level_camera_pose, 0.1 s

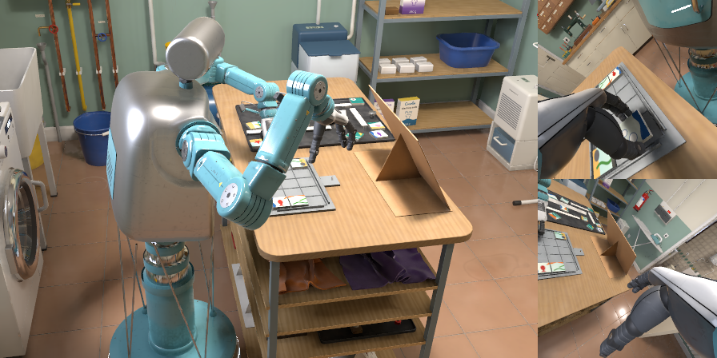R 160 688 1276, 0 100 0, 75 0 66, 96, tips 15 -12 123, 21 106 124, 4 106 125. L 17 1002 1804, -2 99 10, -27 -11 96, 50, tips 15 -15 125, 24 -79 125, 7 -80 125. Base. Camera 1050, 1 52 86, 100 -2 0
R540672569500600500575500566096t500500500i500500500m500500500 L504751701498599510473489596050t500500500i500500500m500500500 B500500500

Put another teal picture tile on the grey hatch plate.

L502752700498599511480489597035t500490499i499506499m500505499
